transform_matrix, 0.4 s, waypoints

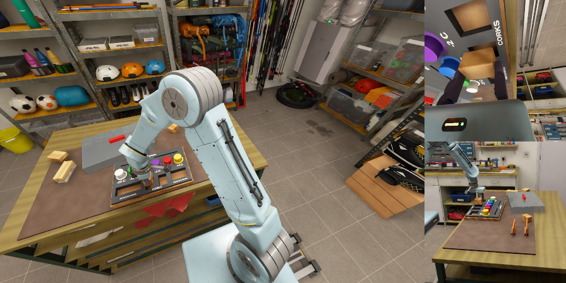R 432 294 92, 1 11 -99, -100 2 0, 54. Base. Camera 16 156 672, 66 -24 -71, -35 -94 0
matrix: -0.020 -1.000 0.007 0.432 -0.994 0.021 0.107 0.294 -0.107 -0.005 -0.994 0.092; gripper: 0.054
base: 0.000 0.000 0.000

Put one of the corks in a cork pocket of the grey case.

matrix: -0.003 -1.000 0.008 0.428 -0.994 0.004 0.106 0.295 -0.106 -0.008 -0.994 0.082; gripper: 0.051
